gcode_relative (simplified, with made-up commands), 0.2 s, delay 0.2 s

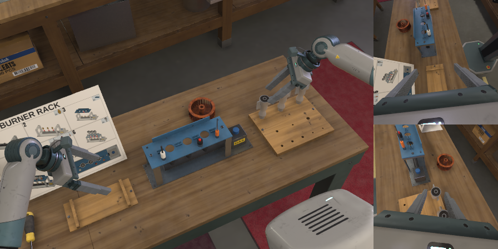R 713 -364 154, 24 52 -82, 91 -42 0, 56. L 632 296 197, 0 -56 -83, -100 0 0, 120. Base. Camera -32 235 1162, 58 -21 -78, -41 -91 -6

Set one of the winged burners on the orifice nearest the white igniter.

T1 G91 G1 X2.0 Y4.7 Z-7.1
